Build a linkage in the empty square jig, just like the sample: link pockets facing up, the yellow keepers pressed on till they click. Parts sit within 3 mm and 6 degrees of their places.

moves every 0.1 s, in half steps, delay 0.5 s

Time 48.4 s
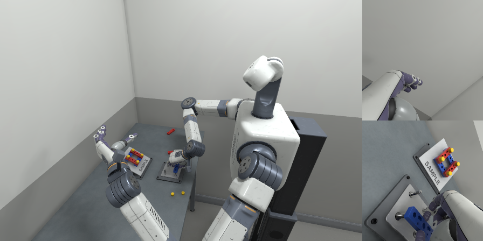C529 R495686453507593535402500520009t518530607i518563608m507545565r490542558l478541553e514621512 L445590391518487597598514483096t515512623i521394624m504394625r487393622l472396602e512659313

R500524500
R500528498
R500526498
R500516500
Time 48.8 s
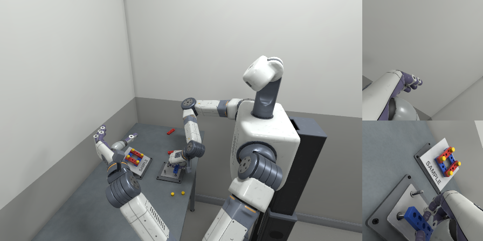C529 R495686453507593535402500520009t518530607i518563608m507545565r490542558l478541553e514621512 L445590391518487597598514483096t515512623i521394624m504394625r487393622l472396602e512659313

L500500500
hold
R500500500
hold
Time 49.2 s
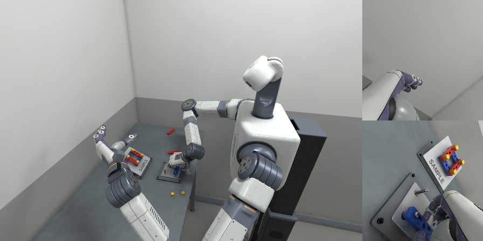C529 R495692453507593535402500520009t518530607i518563608m507545565r490542558l478541553e515625512 L445590391518487597598514483096t515512623i521394624m504394625r487393622l472396602e512659313

Rt500501500i500499500
Rt500499500i500501500
Rt500496501i500503500
Rt500495500i500505499
Rt499493499i499507499m500499504r500500502l500500502
Rt499497499i499505499m500499506r500500504
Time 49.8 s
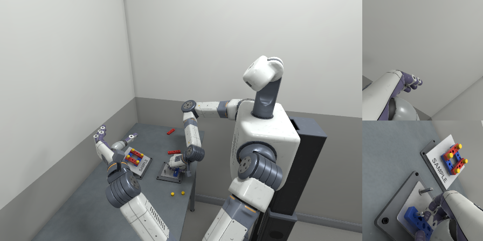C529 R495693453507593535402500520009t518530607i518563608m507545565r490542558l478541553e515625512 L445590391518487597598514483096t515512623i521394624m504394625r487393622l472396602e512659313

Ri499502500m500499507l501499505
R500498502m500500505r500500503
R503484508500498502500r500500502l501499504
R506472513500494502500m500500502r500500502l500500502
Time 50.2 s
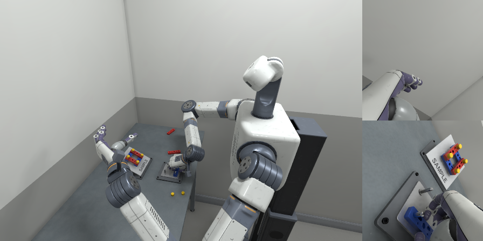C529 R495692453507593535402500520017t518524607i518568608m507544566r490542558l478541553e515625512 L445590391518487597598514483096t515512623i521394624m504394625r487393622l472396602e512659313

R509476519498482500500e514464534
R512488522498470498500r500499501l500500501
R512496524498464498500r500499501
R512498524496462501500
